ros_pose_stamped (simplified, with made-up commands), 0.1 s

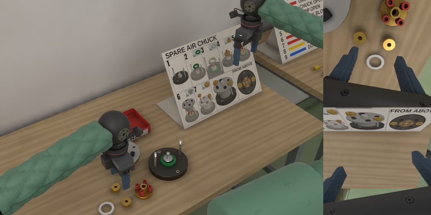R 532 -680 245, 0 0 -100, 0 -100 0, 110. L 552 -51 101, 0 0 -100, -97 23 0, 61. Camera -40 418 986, 52 -57 -64, -75 -67 -1
right_pose: {position: {x: 0.5316, y: -0.6802, z: 0.2449}, orientation: {x: -1.000, y: 0.000, z: 0.001, w: 0.001}}
right_gripper: {position: 0.1100}
left_pose: {position: {x: 0.5516, y: -0.0509, z: 0.1005}, orientation: {x: 0.619, y: -0.786, z: 0.002, w: 0.001}}
left_gripper: {position: 0.0611}

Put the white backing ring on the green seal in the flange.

right_pose: {position: {x: 0.5313, y: -0.6801, z: 0.2450}, orientation: {x: -1.000, y: 0.000, z: 0.001, w: 0.000}}
left_pose: {position: {x: 0.5551, y: -0.0077, z: 0.0763}, orientation: {x: 0.619, y: -0.785, z: -0.001, w: 0.000}}
